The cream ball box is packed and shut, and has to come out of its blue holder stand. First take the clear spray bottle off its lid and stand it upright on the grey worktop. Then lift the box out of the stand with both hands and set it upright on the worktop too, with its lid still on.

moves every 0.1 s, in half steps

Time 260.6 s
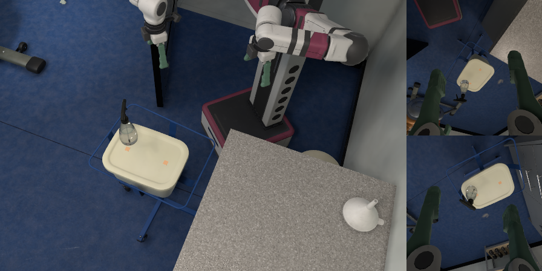C560 R477764479500600500541500409100e501720534 L558752454500600500542500409100e615702436

hold
L498500501501498502500
L489502500504494505500
L471508498511484511500
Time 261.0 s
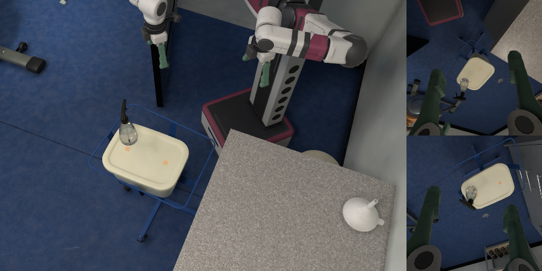C560 R477764479500600500541500409100e501720534 L557753454497600502545503411100e615703435

L454512496518472519500
L438514493524462525500
L422516491532452529500
R500500500 L412516488541442529500e486582473
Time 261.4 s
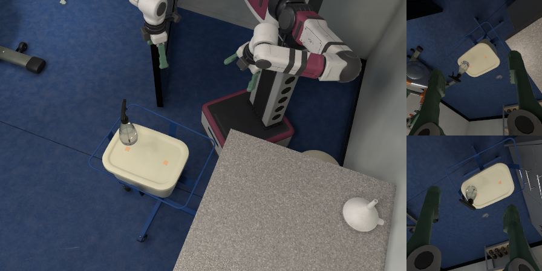C560 R477764479500600500541500409100e501719534 L542756452475595518567531433100e613714430

L404518485549436529500
L400520478557430528500
L401524471564426523500
L406528467568426517500
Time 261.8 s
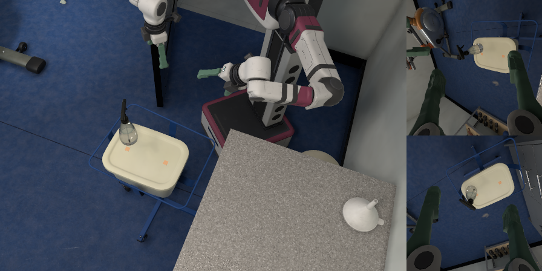C560 R477764479500600500541500409100e501720534 L521761446444574536579561496100e609738426

L415532466571430512500
L425538464569434508500
L438544466566440505500
L448544470559448503500
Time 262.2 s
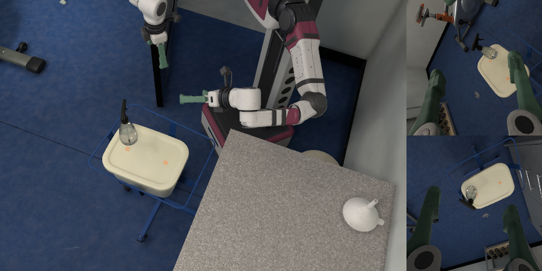C560 R477764479500600500541500409100e501720534 L506770439422551537562549561100e604760429

L461540476549458501500
L472534483539468500500
L481524490525478499500
L492512495513490500500
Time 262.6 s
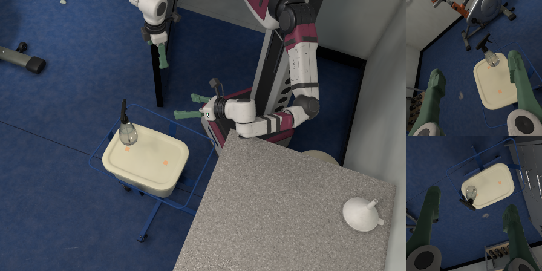C560 R477764479500600500541500409100e501720534 L500776435415542532546530583100e601771434

L497504499
hold
hold
R499500503499502498483 L498500501500498500500
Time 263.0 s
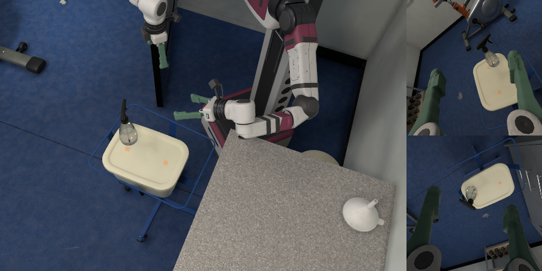C560 R477764479500600500541500409100e501720534 L500777435415542532546530584100e601771435

R500502504499506496460 L495502504
R498506507500512494460 L491506505502496499500
R495508510499516492460 L486508508502494499500
R495510515498522488500 L481508511504494499500
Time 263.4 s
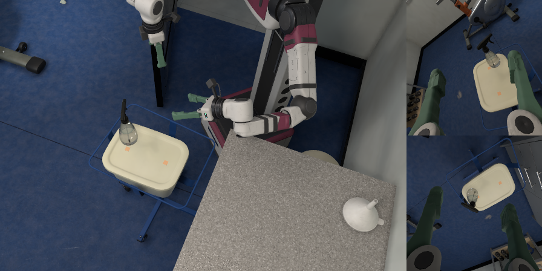C560 R476766481505600499532497405090e499721535 L497778436414542529543528586100e600773435

R494512517498528484460 L477510513504492499500
R492514518499530481460 L471514515506490498500
R492514518498530484460 L468516518506488500500
R493514515498530484468 L469518520506486500500
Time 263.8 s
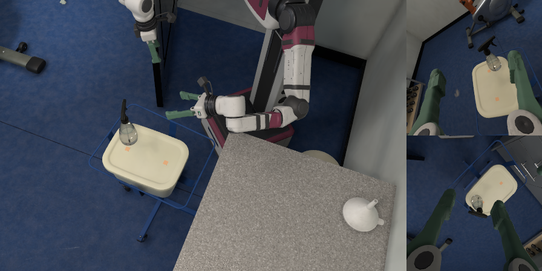C560 R475769484518598495509493401054e495724538 L491782440412541524536524590100e595778438

R493514515499530481500 L465518522508484499500
R491512516499532481500 L465518520508484499500
R491514516499532481500 L467518519506486498500
R491514516499530481500 L467518521506486498500
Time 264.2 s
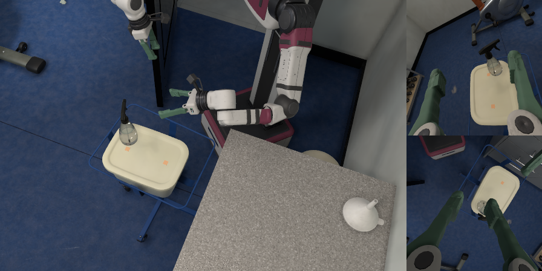C560 R473772488530595489483494402036e491727542 L483786444410541516525519595100e588784443

R490512514500530483500 L467516521508484499500
R490512514500530483500 L467516521508484499500
R490514514499530481500 L469518520506486500500
R490512512499530481500 L469518520506486500500
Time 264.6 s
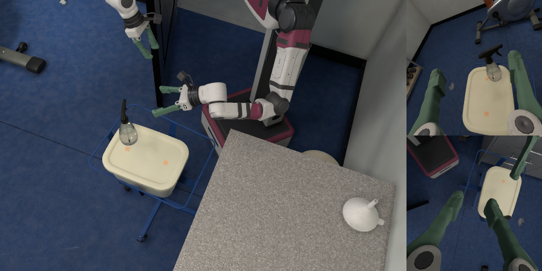C560 R470775491539590481460498408036e487732546 L476790448409540508514513598100e582789450

R488512513499532481500 L469516520507484497500
R488512513499530481500 L469516520507484497500
R488512513501530480500 L469516520506484500500
R488512513501530480500 L471516519506484500500
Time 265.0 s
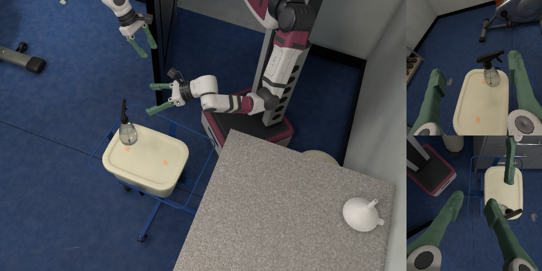C560 R468777494547584471440506420036e484736551 L468794453409540498502508600100e575793457

R488512513499530481500 L473514519508484499500
R487512511499530481500 L474514521507486497500
R487512511501530480500 L475514520506486498500
R485512512502528482500 L480510514504488499500
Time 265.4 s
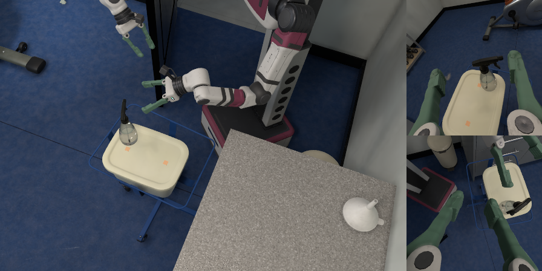C560 R465780496551577460425516436036e482742556 L462797457410542490490503600100e569796465

R486512509502526482500 L483508513504490499500
R490508508501524485500 L489508511504492500500
R492506507500518487500 L492506507504494500500
R493504505499512492500 L493504505502496499500
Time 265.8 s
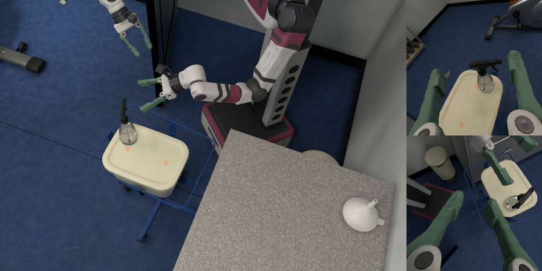C560 R462782498552571453418525449036e481746560 L460798459410542486485500599100e566797470

R496502501500506496500 L495500504
R498502501 L499500503500498500500
R500500500500502500500
hold
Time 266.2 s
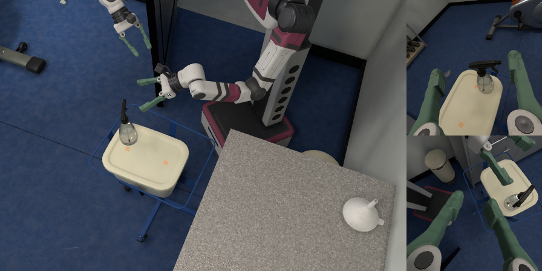C560 R462782498551571451417527451036e481747560 L459799459411542485484500599100e565797471

hold
hold
R500506500 L499506498
R500514500e499510498 L499516498e500514500
R502526499e499524498 L500526500e499528498
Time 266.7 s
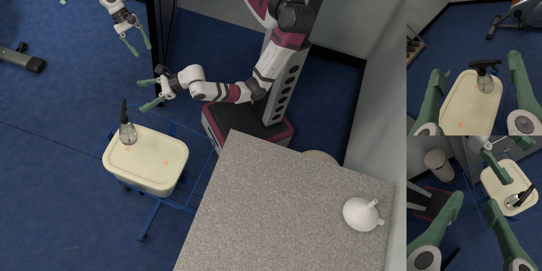C560 R462784498551571451417527451036e481748561 L459800459411542485484500599100e565798471

R500534500e499534498 L501534502e500538500
R500542500e500538500 L500542500e501540502
R500548500e500540500 L500548500e503540503
R500544500e500538500 L500544500e501540502
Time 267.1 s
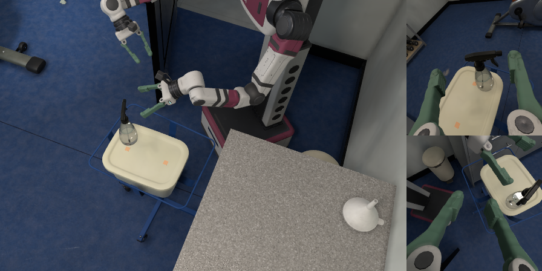C560 R462793498551571451417527451036e481756560 L459810459411542485484500599100e566807471

R500540500e500538500 L500538500e500540500
R500538500e500538500 L500538500e500540500
R500540500e500538500 L500540500e500540500
R501538502e500538500 L503538501e500540500
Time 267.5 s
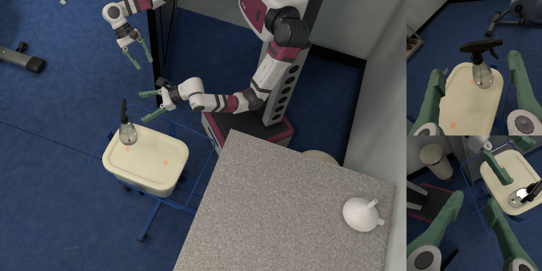C560 R462802498551571451417527451036e481765560 L459819459411542485484500599100e565815471

R503538501e500538500 L503538501e500540500
R502536499e500538500 L500538500e500538500
R500536500e500536500 L500538500e497538499
R500538500e500538500 L500538500e499538498
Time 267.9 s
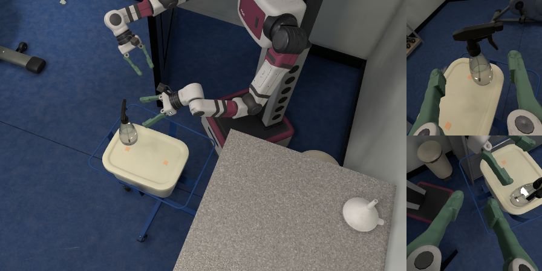C560 R462810498551571451417527451036e481774560 L459827459411542485484500599100e566824471

R500538500e500538500 L500536500e499538498
R500538500e500538500 L500538500e500538500
R500536500e500536500 L500536500e499538498
R500538500e500538500 L500538500e500540500
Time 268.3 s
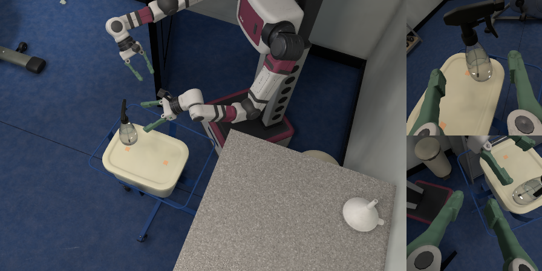C560 R462819498551571451417527451036e481782560 L459836459411542485484500599100e566833471

R501540502e500540500 L500540500e500540500
R501538502e500538500 L500538500e500538500
R500536500e500536500 L500536500e500538500
R502536499e499536498 L500536500e499538498
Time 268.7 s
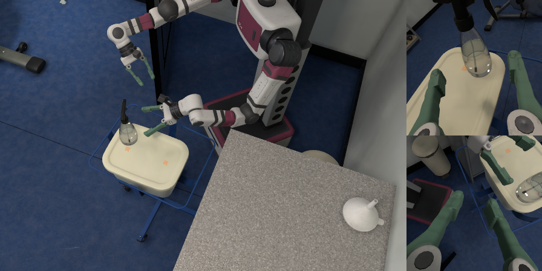C560 R462828498551571451417527451036e481791560 L459844459411542485484500599100e566841471

R502534499e500536500 L500534500e499538498
R500528500e500534500 L500528500e497536497
R500518500e498526501 L501518502e496528495
hold
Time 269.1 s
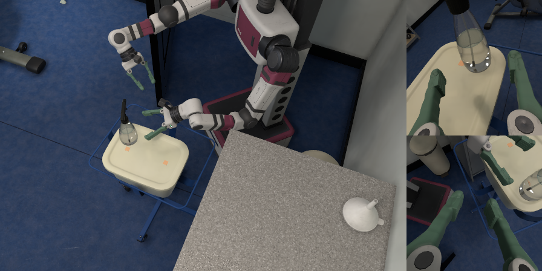C560 R462834498552571451417527451036e481798560 L459851459411542485484500599100e565849471

hold
R501500502 L502500499
hold
hold
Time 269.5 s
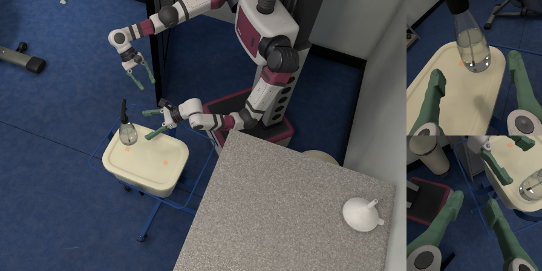C560 R462834498551571451417526451036e481799561 L459850459411542485484500599100e565849471

L491506499
L482510498
L468518495
L455528493
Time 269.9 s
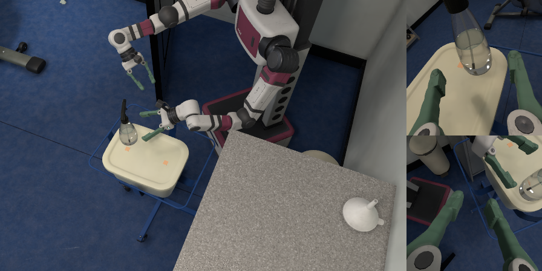C560 R462834498551571451417526451036e481799561 L455853458411542485484500599100e562848471

L448532492
L448532492
L450530493
L455528493500500500460
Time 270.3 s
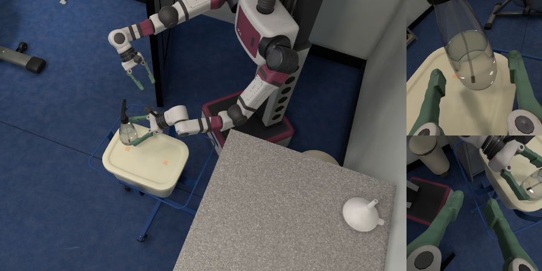C560 R462834498551571451417526451036e481799561 L444860456411542486484500599100e553842471

L466520496500500500460
L480512497500500500460
hold
L499500498500500500460
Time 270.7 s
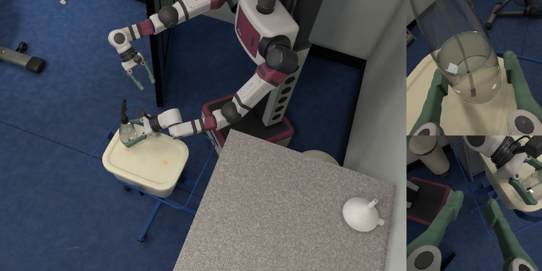C560 R462834498551571451417527451036e481799561 L439863456411543486484500599085e548839471

L500500500500500500460
L500500500500500500460
L500500500500500500490
L500500500500498500490
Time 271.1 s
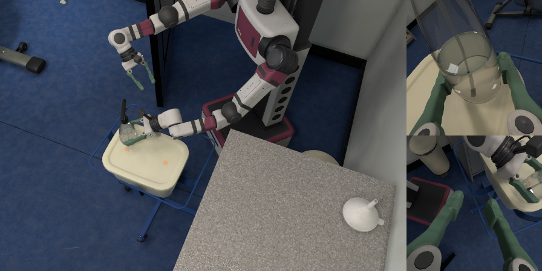C560 R462834498551571451417527451036e481799561 L439863456411543486484500599074e548839471

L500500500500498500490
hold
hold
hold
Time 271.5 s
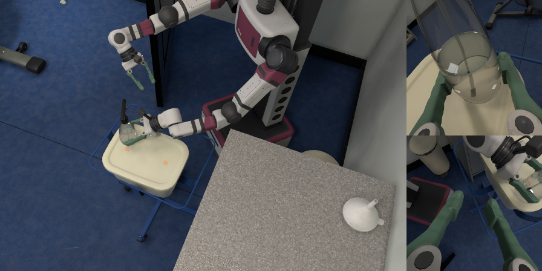C560 R462834498551571451417527451036e481799561 L439863456411543485483500599074e548839471

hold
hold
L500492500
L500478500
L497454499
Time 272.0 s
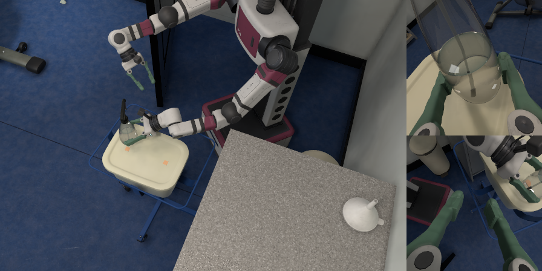C560 R462834498551571451417527451036e481799561 L439861455411543485483500599074e548839471

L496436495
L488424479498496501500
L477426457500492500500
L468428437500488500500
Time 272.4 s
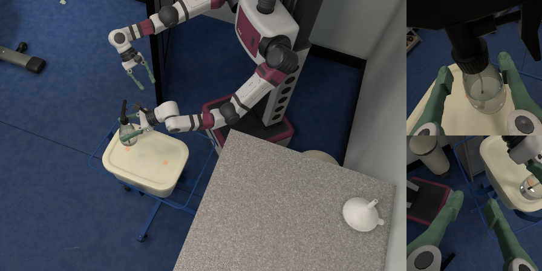C560 R462834498551571451417526451036e481799561 L436846451411542482480500598075e544833466

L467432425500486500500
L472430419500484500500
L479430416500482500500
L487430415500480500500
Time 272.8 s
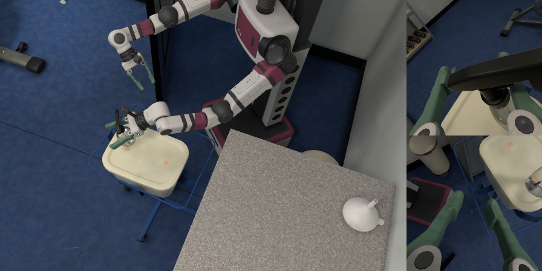C560 R462834498551571451417527451036e481799561 L429831433414542472469500595072e536817458

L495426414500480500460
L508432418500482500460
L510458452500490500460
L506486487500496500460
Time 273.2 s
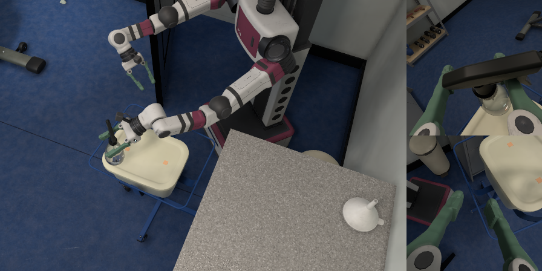C560 R462834498551571451417527451036e481799561 L430818417418542462458500591060e533804453

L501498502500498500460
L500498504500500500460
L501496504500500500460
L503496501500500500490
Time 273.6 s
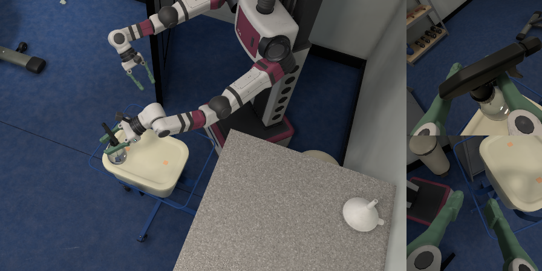C560 R462834498551571451417527451036e481799561 L430818417418542461457500591029e533804453

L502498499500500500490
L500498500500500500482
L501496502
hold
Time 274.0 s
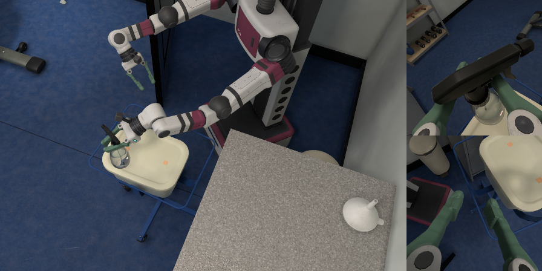C560 R462834498551571451417527451036e481799561 L430818417418542461458500591014e533804453

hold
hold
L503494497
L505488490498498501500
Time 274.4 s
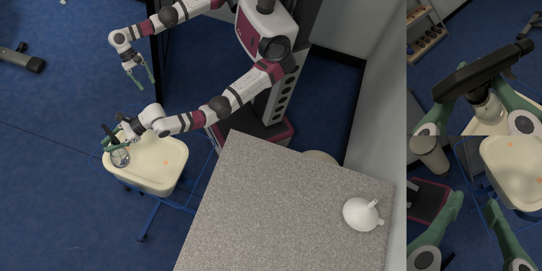C560 R462834498551571451417527451036e481799561 L430818416418542461458500591012e533803453

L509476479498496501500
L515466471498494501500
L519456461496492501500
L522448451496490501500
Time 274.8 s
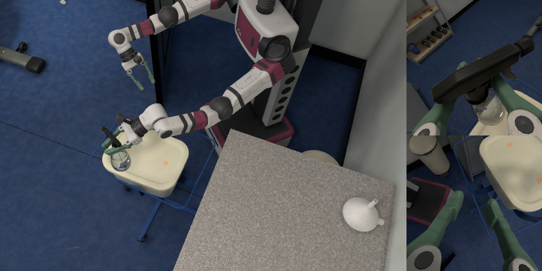C560 R462834498551571451417527451036e481799561 L433812410419541457453502589011e534801451

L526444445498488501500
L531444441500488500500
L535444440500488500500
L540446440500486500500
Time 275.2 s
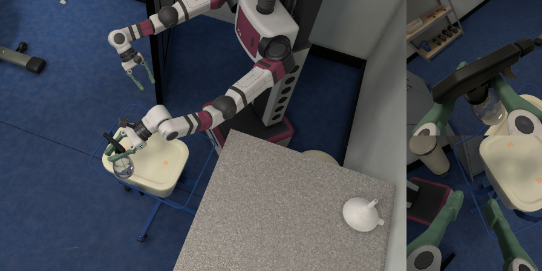C560 R462834498551571451417527451036e481799561 L439800397423540450446502584011e536792446

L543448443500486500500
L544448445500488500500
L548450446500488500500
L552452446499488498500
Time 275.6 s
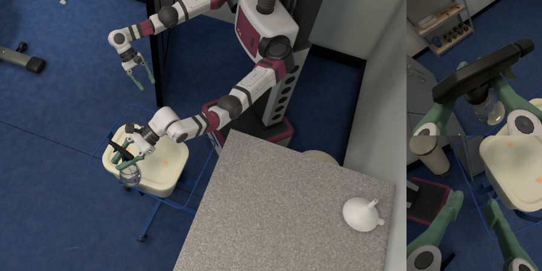C560 R462834498551571451417527451036e481799561 L449790384429540443438502578011e540785441

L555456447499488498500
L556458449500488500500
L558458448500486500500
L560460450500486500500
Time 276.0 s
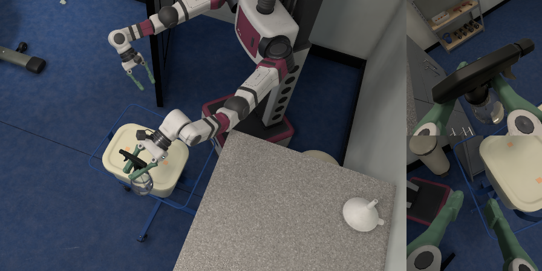C560 R462834498551571451417527451036e481799561 L461781372435541436431502572011e546780437

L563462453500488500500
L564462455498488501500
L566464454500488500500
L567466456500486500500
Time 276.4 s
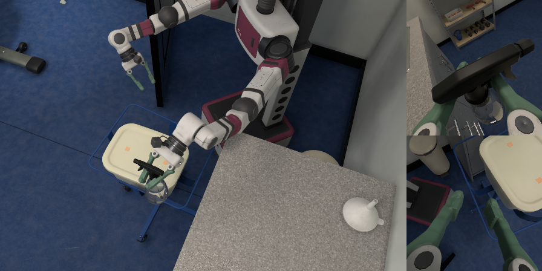C560 R462834498551571451417527451036e481799561 L476773361441540430425502566011e552776433

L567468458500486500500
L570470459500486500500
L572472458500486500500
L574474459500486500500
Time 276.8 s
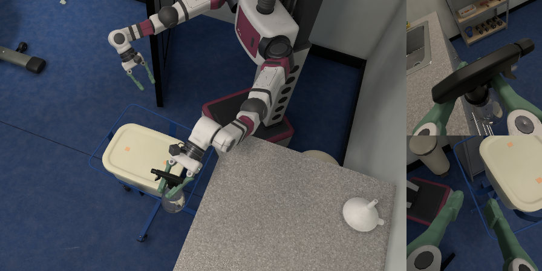C560 R462834498551571451417527451036e481799561 L491767352448540425418502557011e559772430

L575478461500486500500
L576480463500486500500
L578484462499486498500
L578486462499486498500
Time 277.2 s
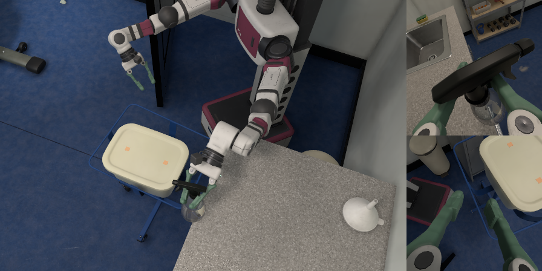C560 R462834498551571451417527451036e481799561 L508763343456540420413502549011e567770428

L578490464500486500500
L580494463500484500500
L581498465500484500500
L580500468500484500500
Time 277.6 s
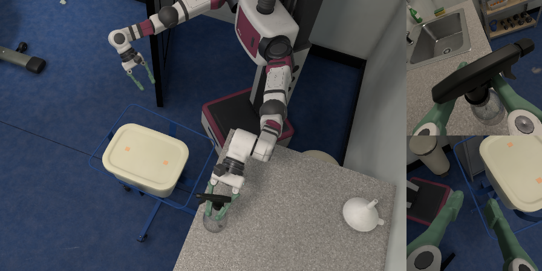C560 R462834498551571451417527451036e481799561 L526763335466540415408503538011e574768426

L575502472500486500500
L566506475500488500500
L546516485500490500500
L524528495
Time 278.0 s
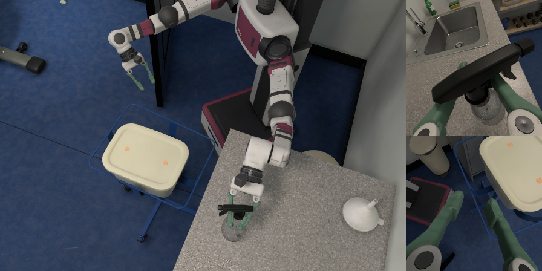C560 R462834498551571451417527451036e481799561 L540765329473540412405502530011e580769425

L510530498502498499500
L503526501
L500518504
L500512504
